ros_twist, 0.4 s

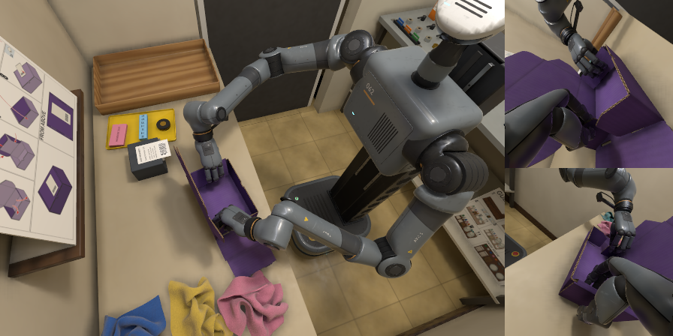R 586 -115 45, 3 -5 -100, -4 100 -5, 38, tips 17 22 123, 26 75 125, 6 78 124, -16 86 121. L 602 101 50, 42 -4 -91, -45 86 -24, 0, tips 15 -41 122, 24 -53 125, 6 -54 124, -13 -55 122. Base. Camera 617 345 857, -17 -46 -87, -96 29 4

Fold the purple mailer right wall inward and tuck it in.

right_twist: {linear: {x: 0.049, y: 0.003, z: -0.012}, angular: {x: 0.15, y: 0.08, z: 0.30}}
right_gripper: {position: 0.028}
right_thumb: {thumb_x: 0.000, thumb_y: 0.009, thumb_z: -0.002}
right_index: {index_x: -0.001, index_y: -0.009, index_z: -0.002}
right_middle: {middle_x: 0.000, middle_y: -0.008, middle_z: -0.001}
right_ring: {ring_x: 0.000, ring_y: -0.002, ring_z: 0.000}
left_twist: {linear: {x: 0.000, y: 0.000, z: 0.000}, angular: {x: 0.00, y: 0.00, z: 0.00}}
left_gripper: {position: 0.000}
left_thumb: {thumb_x: 0.000, thumb_y: 0.000, thumb_z: 0.000}
left_index: {index_x: 0.000, index_y: 0.000, index_z: 0.000}
left_middle: {middle_x: 0.000, middle_y: 0.000, middle_z: 0.000}
left_ring: {ring_x: 0.000, ring_y: 0.000, ring_z: 0.000}
cmd_vel: {linear: {x: 0.000, y: 0.000}, angular: {z: 0.000}}
